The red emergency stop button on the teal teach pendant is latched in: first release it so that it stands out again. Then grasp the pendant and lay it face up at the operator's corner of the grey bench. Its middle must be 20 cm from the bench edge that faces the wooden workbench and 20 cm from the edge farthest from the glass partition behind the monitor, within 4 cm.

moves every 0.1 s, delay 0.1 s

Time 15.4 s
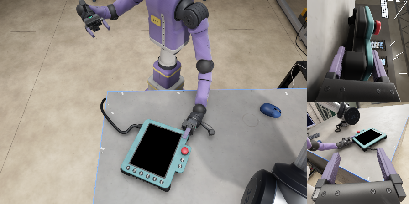C554 R443654457557507418418508443068e444679536 L535727358452502412494400502046e565692445

L497480497503501492500
L495473496503502490500
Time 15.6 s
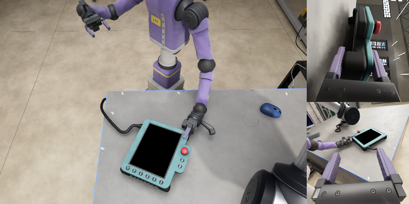C554 R443654457557507418418508443068e444679536 L535724357452505413490401500046e567692445

L493467494504502488500
L490462492504503486500
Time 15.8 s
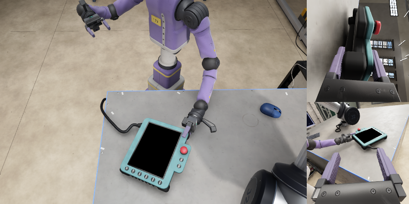C554 R443654457557507418418508443068e444679536 L534718356451512413482402496046e572691446

L488457491504504484500
L485456491504504483500
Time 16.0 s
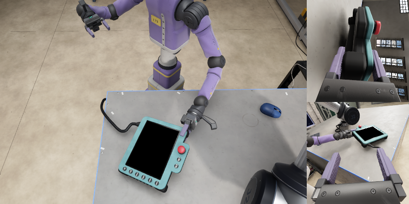C554 R443654457557507418418509443068e444679536 L531709354451521415471405493046e577686444

L482457490504503483500
L479458490504503483500
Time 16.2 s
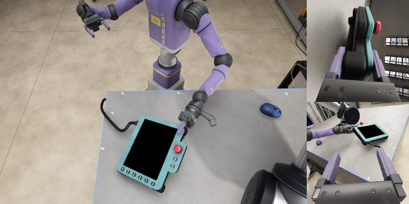C554 R443654457557507418418508443068e444679536 L528700351453531417459409490046e582678438

L477460490504503482500e490460465
L477459490504502482500e479476471
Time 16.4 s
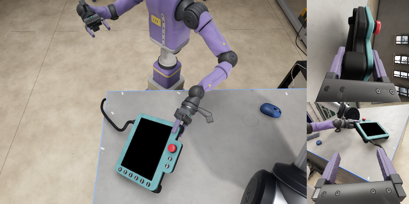C554 R443654457557507418418508443068e444679536 L522692349456540420448416487046e583668429

L475461491504501482500e468490475
L472464492503502483500e459496477
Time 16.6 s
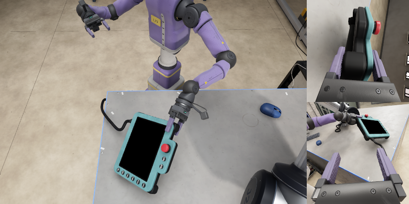C554 R443655457557507418418509443068e444679536 L517684346461548422437424484046e579662423

L471468493503502484500e452497479
L472472494503501485500e449494482
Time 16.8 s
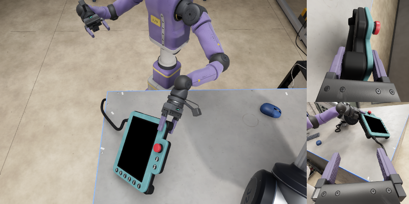C554 R443654457557507418418508443068e444679536 L510677344467556424428433483046e571661418

L473474496503501487500e450488486
L476474498502500489500e455484490
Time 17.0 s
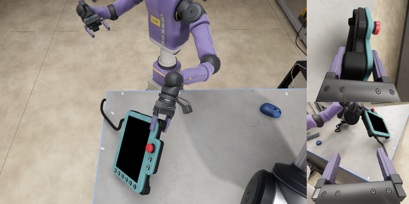C554 R443654457557507418418508443068e444679536 L504672342473561426421442481046e560660414

L479474501501500491500
L482471504500500494500
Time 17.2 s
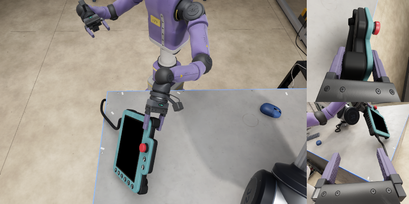C554 R443654457557507418418509443068e444679537 L499668341480566427416450479046e551657412

L484469510499500497500
L484472522498499500500
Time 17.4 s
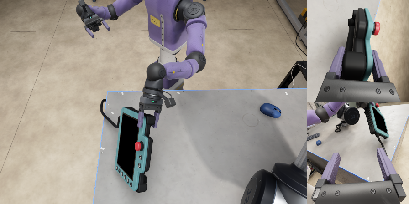C554 R443654456557507418418509443068e444679537 L495663342485568429413457477046e544653411

L485476532498497502500
L485484538499496504500
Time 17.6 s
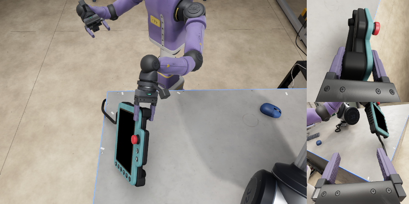C554 R443654457557507418418508443068e444679537 L492659347489569428412460475046e541651410

L486491539498496504500
L487496536499496504500
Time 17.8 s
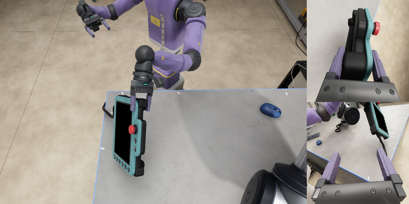C554 R443654457557507418418508443068e444679537 L489657355492568427413460472046e539651411

L489498530499496505500
L492497522499497505500
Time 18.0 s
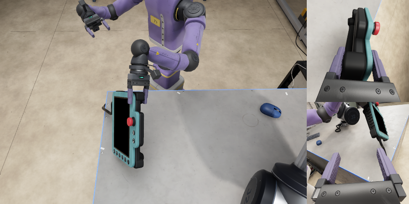C554 R443654457557507418418508443068e444679537 L487658362495568427414460469046e537652411

L494496517500498505500
L497495510
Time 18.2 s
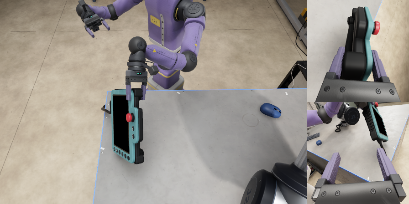C554 R443654457557507418418508443068e444679537 L485658366496568427414460468046e536653412

L499494505
hold
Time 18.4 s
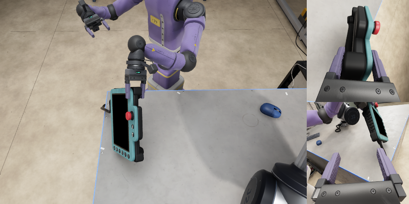C554 R443654457557507418418508443068e444679537 L485658367496568427415460467046e535654412

L500495503
hold
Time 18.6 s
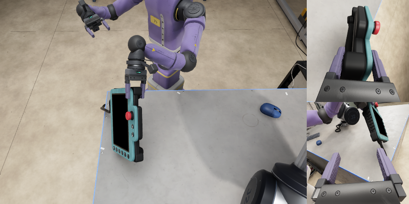C554 R443654457557507418418508443068e444679537 L485658367496568427415459467046e535654412

hold
hold
L498501502499500503500
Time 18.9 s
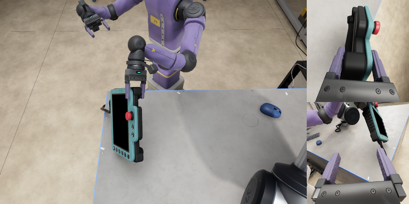C554 R443654457557507418418508443068e444679537 L485658367496568427415459467046e535654412

L498508500
L504511504499499504500
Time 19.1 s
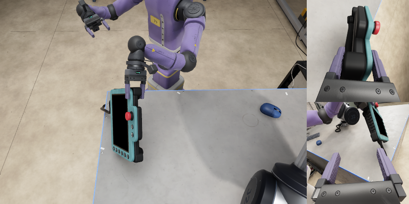C554 R443654457557507418418508443068e444679537 L484659367495567426415459468046e535654412

L512511509498499507500
L521512514496498511500
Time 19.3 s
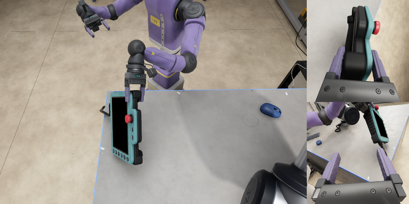C554 R442654457557507418418509443068e444679537 L484663367495567426415458468046e537657412

L528515518494496514500
L531518522493495515500
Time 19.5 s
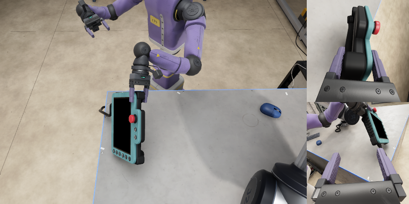C554 R442654457557507418418509443068e444679537 L488667369491564424419451469046e544661413

L531522524493494516500
L529526525493494516500
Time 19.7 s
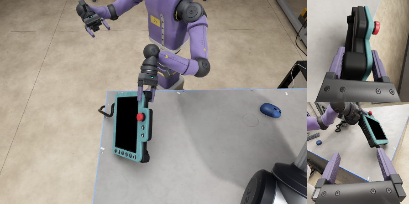C554 R443654457557507418418508443068e444679537 L495671374486558420426440469047e554665415

L527529526493494516500
L524533526493493516500
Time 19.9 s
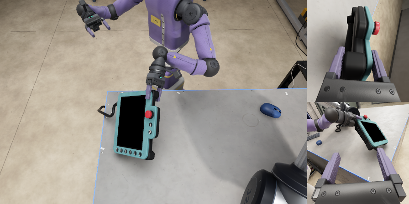C554 R443654457557507418418508443068e444679537 L502677379483551416435430471047e564668419

L521536526493493515500
L517538526493493514500
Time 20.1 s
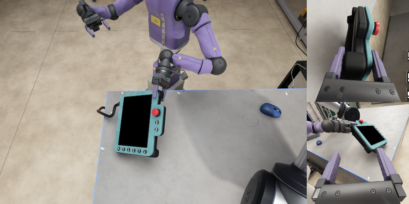C554 R443654457557507418418508443068e444678536 L507684385481542411446420474047e572670423

L515540526493493514500
L512539524494494513500
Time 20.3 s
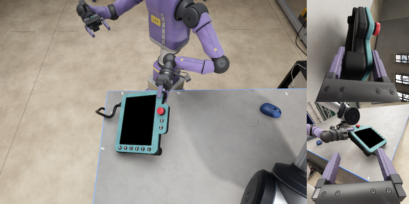C554 R443654457557507418418508443068e444678536 L511692390480533408456413478047e576674428

L508536521495495512500
L505531517497495509500
